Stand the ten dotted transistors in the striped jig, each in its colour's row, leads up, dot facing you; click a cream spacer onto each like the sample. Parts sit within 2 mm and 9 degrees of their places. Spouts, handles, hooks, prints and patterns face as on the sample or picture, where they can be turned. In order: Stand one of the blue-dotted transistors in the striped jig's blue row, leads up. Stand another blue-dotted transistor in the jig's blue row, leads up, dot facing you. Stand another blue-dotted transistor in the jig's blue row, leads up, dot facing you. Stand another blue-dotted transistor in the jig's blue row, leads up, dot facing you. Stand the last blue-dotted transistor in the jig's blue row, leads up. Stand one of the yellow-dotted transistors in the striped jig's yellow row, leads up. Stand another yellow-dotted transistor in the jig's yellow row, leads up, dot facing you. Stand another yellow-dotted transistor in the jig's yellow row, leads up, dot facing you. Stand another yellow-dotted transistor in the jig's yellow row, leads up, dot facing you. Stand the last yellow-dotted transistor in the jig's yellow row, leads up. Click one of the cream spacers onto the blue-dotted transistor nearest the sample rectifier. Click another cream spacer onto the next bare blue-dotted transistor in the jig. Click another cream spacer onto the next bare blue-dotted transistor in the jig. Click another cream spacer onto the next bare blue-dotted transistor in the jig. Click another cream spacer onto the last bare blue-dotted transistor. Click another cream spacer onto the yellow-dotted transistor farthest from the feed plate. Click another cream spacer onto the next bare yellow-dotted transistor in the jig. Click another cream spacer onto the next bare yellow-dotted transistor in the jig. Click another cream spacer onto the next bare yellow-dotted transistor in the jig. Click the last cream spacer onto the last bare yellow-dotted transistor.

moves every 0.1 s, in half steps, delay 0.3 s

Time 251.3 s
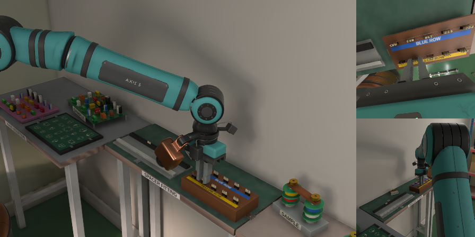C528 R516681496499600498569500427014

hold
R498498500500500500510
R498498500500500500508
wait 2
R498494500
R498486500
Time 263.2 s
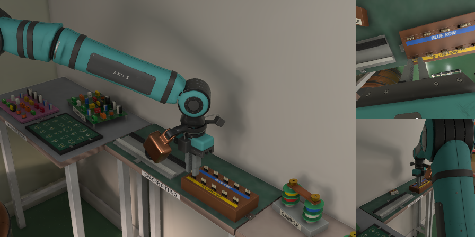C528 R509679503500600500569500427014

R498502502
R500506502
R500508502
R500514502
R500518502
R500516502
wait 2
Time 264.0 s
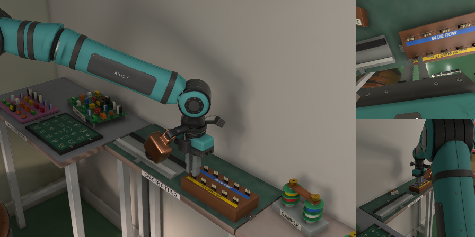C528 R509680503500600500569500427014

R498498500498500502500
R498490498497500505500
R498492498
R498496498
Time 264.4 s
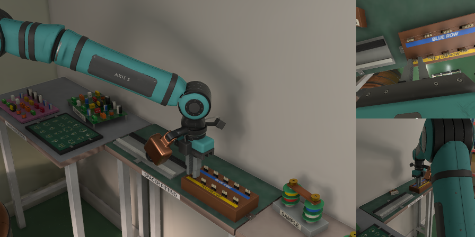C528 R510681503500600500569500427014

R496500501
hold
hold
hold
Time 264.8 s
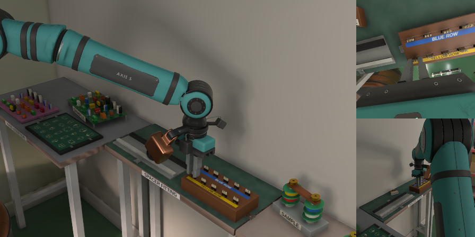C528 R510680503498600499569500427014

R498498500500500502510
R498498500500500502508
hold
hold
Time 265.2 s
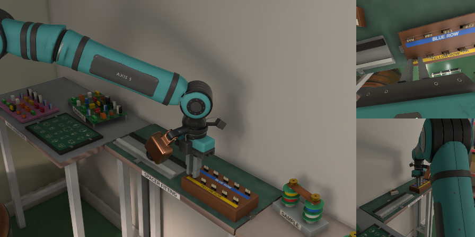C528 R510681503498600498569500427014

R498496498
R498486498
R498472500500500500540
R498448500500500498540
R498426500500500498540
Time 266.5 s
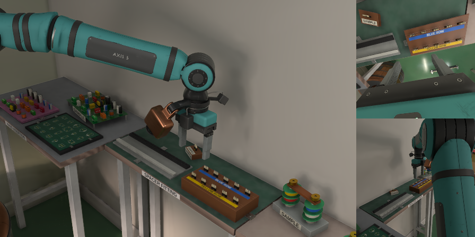C528 R510660503498600498569501427080

hold
hold
hold
hold
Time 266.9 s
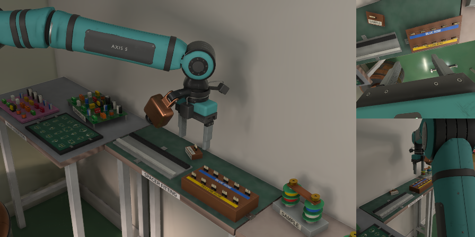C528 R510653503497600499569501427080

hold
hold
hold
hold
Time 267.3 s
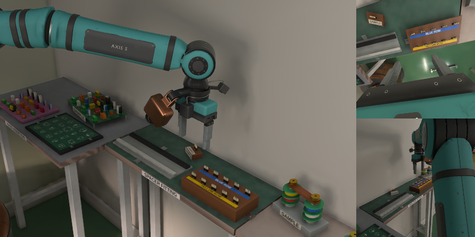C528 R510653503497600499569501427080

hold
hold
hold
hold
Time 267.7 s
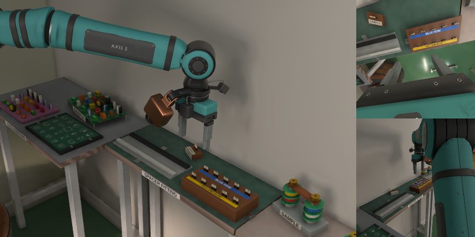C528 R510653503497600499569501427080

done
